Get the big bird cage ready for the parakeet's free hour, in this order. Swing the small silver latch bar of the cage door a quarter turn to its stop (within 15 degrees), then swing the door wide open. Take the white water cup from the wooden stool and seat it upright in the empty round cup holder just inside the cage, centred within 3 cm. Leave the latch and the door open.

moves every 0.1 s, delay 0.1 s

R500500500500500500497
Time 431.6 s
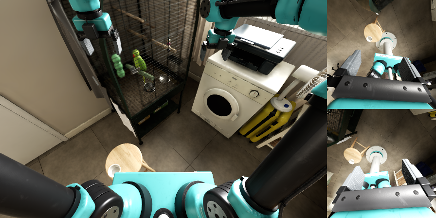C554 R559583381500600500600500502094 L447563359500600500600500500094

R492504500504501503500
R479509500510503507495
R467513500515505511500
R459516500517506515496
R456518500517506518500
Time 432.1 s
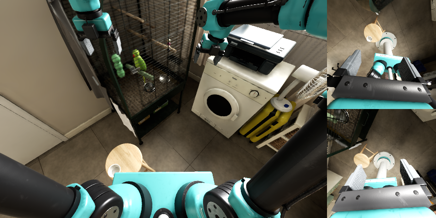C554 R548588381488598517599512497082 L447563359500600500600500500094

R455517500517507519495
R454517500515508520500
R454517499513508522495
R454517499512508523500
R455517498511507522495
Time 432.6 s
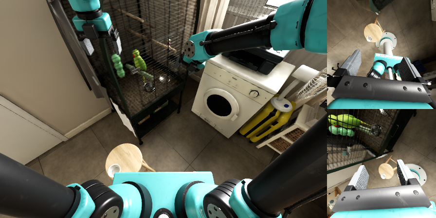C554 R523597381459579545587549492072 L447563359500600500600500500094

R454517498509507522500
R455517498508507523496
R453517497507506524500
R454516497506505524495
R455516497505505524500
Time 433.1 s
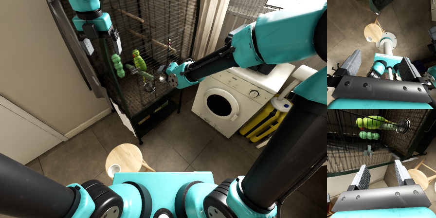C554 R496607380437546563553584492058 L447563359500600500600500500094

R456517497505505524495
R456517497505504524500
R456516497505504524497
R461514497504503522500
R467512497504502519500
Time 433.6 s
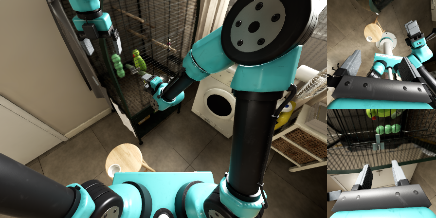C554 R475615378430514570516599496050 L447563359500600500600500500094

R479509498503501513500
R490505500502501506500
R497501500
hold
hold
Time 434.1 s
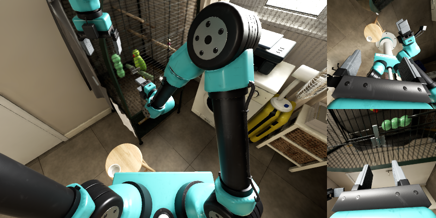C554 R467618378431500572500600500050 L447563359500600500600500500094

R499500502500500500493
R497499511
R494499522500500500483
R490498532
R488498538500500500494
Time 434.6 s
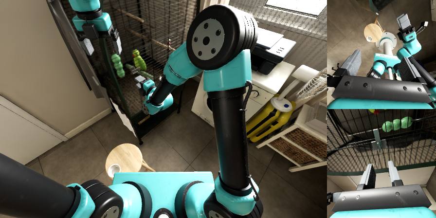C554 R465617384430500572500600500032 L447563359500600500600500500094

R487498535
R486499527
R487499520
R489500514
R493499508
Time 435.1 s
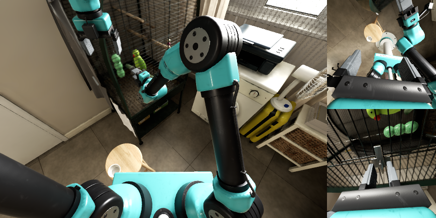C554 R458617400430500572500600500028 L447563359500600500600500500094

hold
hold
R500501499500500500472
hold
R500500500
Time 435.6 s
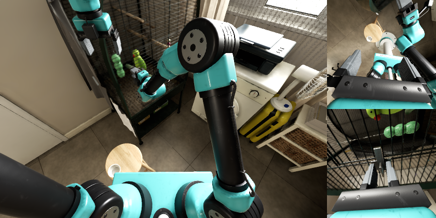C554 R457616401431500572500600500020 L447563359500600500600500500094

hold
hold
hold
hold
hold
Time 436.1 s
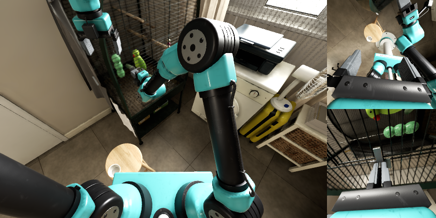C554 R457617401430500572500600500006 L447563359500600500600500500094

hold
hold
R500498500
hold
hold
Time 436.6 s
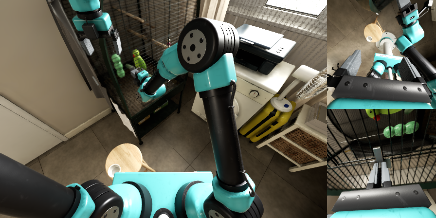C554 R457617401431500572500600500006 L447563359500600500600500500094

R500497500510500489500
R500497500522500477500
R500497500530500469500
R500497500534500464500
R500496500536500462500
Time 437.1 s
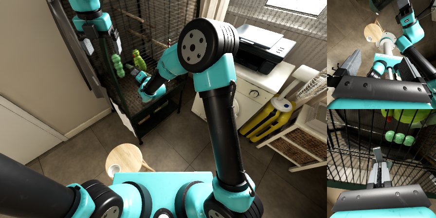C554 R457617401431500572535587533006 L447563359500600500600500500094

R500496500536500462500
R500495500534500465500
R500495499531500468500
R499495499524500475500
R499494499517500483500
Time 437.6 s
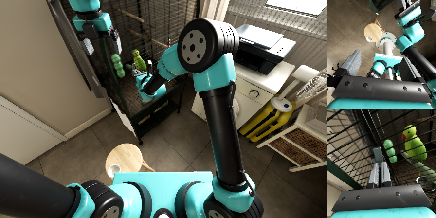C554 R457617401431501572571516568006 L447563359500600500600500500094

R499494499509500492500
hold
hold
R498495498501500501518
hold
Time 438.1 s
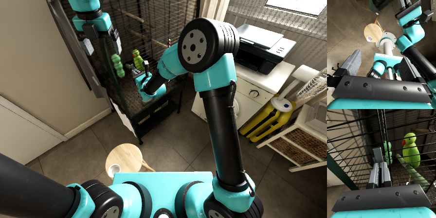C554 R457617401431501572572500569006 L447563359500600500600500500094

hold
hold
R502502499500500500506 L500500500
R508504492
R515509486500500500504
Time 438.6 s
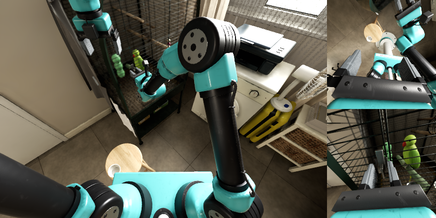C554 R457616401431500572572500569030 L447563359500600500600500500094

R519522489
R519535497
R516542505
R514545511
R512546513
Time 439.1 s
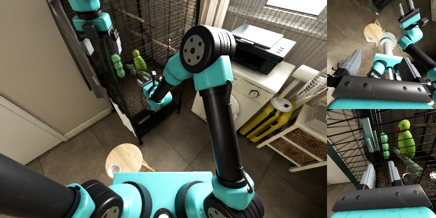C554 R467632399431500572572500569034 L447563359500600500600500500094

R509543513
R502535516
R494523518
R488514517
R488508514
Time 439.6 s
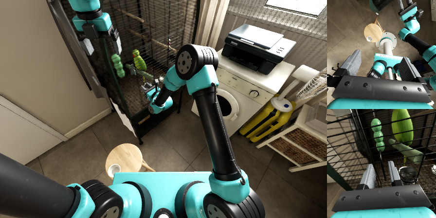C554 R468651407431500572572500569034 L447563359500600500600500500094

R492504508
hold
hold
R500500500500500500466
R500500500
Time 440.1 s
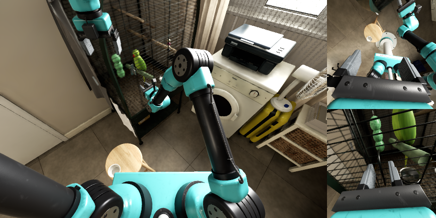C554 R465652410431500572572500569034 L447563359500600500600500500094

hold
hold
hold
hold
L500500500
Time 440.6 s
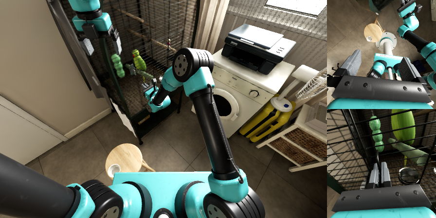C554 R465652410431500572572500569005 L447563359500600500600500500094

hold
hold
hold
R509500489
R520500480500499500500
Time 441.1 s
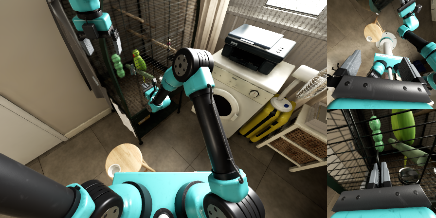C554 R466652410431500572572500569005 L447563359500600500600500500094

R530500474
R535500472499498500500
R540500473499498500500
R542500474499498500500
R544500477499498500500
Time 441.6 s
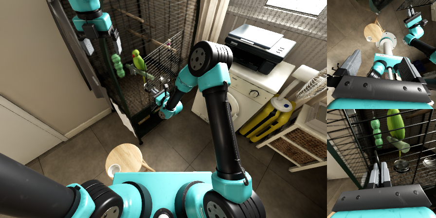C554 R487652395429500570570500571005 L447563359500600500600500500094

R546500479499497500500
R548500482
R548500485500498501500
R549500488499497501500
R550500490499497500500
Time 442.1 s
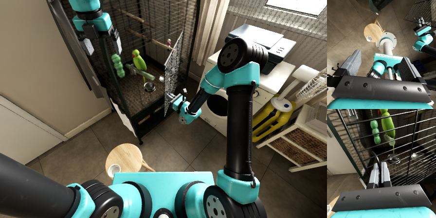C554 R513652386425500566566499575005 L447563359500600500600500500094

R550500494499497500500
R550500497499497500500
R551500500499497501500
R551500503499497501500
R551500506499497500500
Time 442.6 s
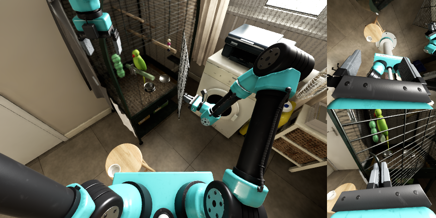C554 R538652385421499562562499579005 L447563359500600500600500500094

R549500509499497500500
R547500512499497500500
R545500513499497500500
R539500514499497500500
R529500512499498501500
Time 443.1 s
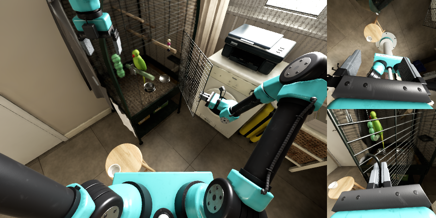C554 R565652391417500555555499583005 L447563359500600500600500500094

R516500508499499501500
R505500503
R500500501
hold
R499500501499500500515
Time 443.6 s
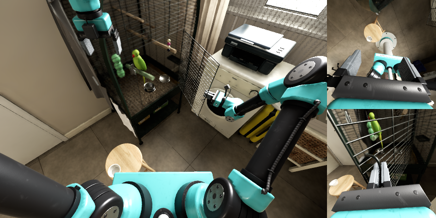C554 R569652392416500554554499584005 L447563359500600500600500500094

hold
hold
hold
R501500499
R509500494
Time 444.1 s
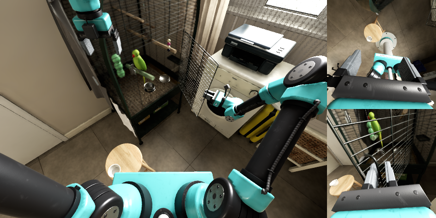C554 R569652393416500554554500584020 L447563359500600500600500500094

R516500487
R515500478
R509500470
R495500466
R481500468
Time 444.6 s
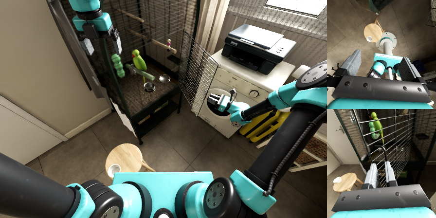C554 R575652381416500555555500584020 L447563359500600500600500500094

R469500482
R467500498500500500500
R480500517500501500500
R499500531500503500500
R520500535500504500500
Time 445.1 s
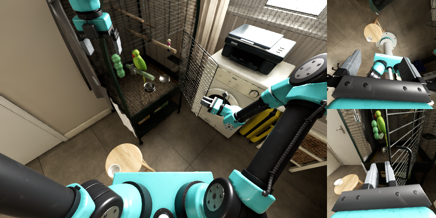C554 R563652380417500556556500583019 L447563359500600500600500500094

R534500536500505500500
R537500539500505500500
R536500539500504500500 L500500501
R534500540500504500500
R533500541500504500500 L500501501
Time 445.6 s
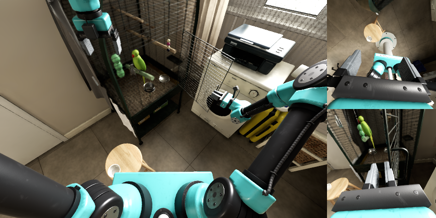C554 R585652394425500566566501575018 L447563359500600500600500500094

R530500542500503500500
R529500542500503499500 L499500500
R524500540500503499500
R521500538501503500500
R520500534501503500500
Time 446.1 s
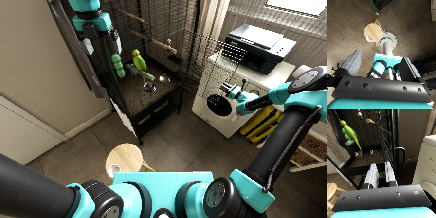C554 R604652414431500573573501569020 L447563358500600500600500500094

R523501527500503499500 L500500500
R519500524500504499500
R517500523500504500500 L500500500
R515500521500503500500
R512500517500503500500
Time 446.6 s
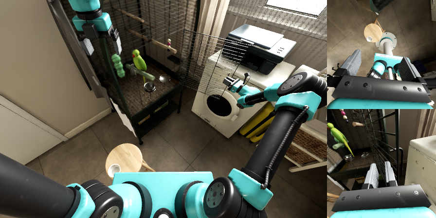C554 R614652428436500577577500564020 L447563359500600500600500500094

R507500509 L500500500
hold
R501500500
hold
hold
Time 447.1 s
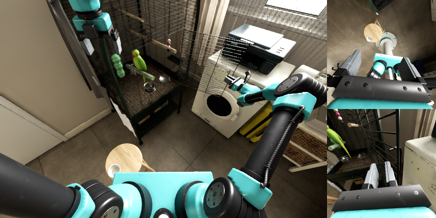C554 R617652432437500578578500563020 L447563359500600500600500500094

hold
hold
R500501500
hold
hold
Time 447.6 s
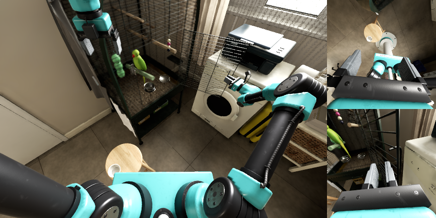C554 R617653432437500578578500563020 L447563359500600500600500500094

hold
R485502488497499500500
R468504476495497500500
R457505469494496499500
R453507466493495498503
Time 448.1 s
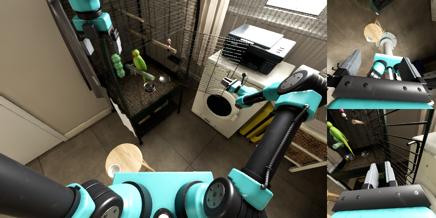C554 R608654425435503576576503565020 L447563359500600500600500500094

R451509463492495498500
R451513463493494498500
R450516465493493498500
R450518465493492497500
R450518465494492497500
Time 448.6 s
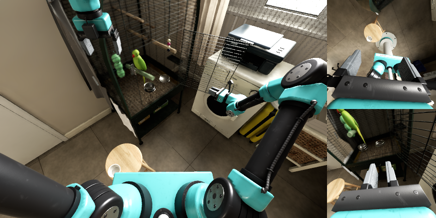C554 R581660405428516568570509571023 L447563359500600500600500500094

R451519465494492497500
R451520466494491496500
R451521465495490496500
R451521465495489496500
R451521466495488496503
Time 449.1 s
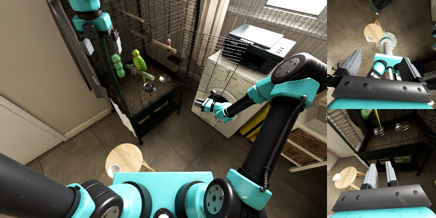C554 R555671386420527554558512580023 L447563359500600500600500500094

R451521466496488496500
R452521466497488496500
R452521465497486496500
R453521465498486496500
R452522465499485495500
